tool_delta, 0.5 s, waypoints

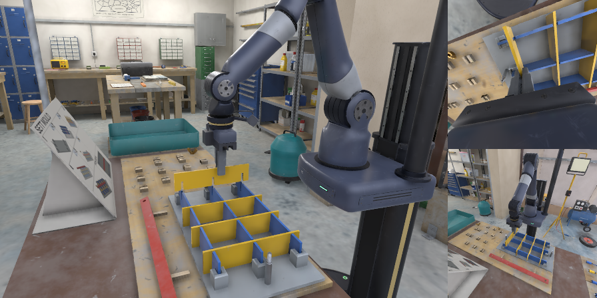R -7 317 753, 0 100 0, 34 0 -94, 4. Base. Camera 434, 0 32 95, 100 -1 0

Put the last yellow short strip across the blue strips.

R500500528499499500496 B500500500
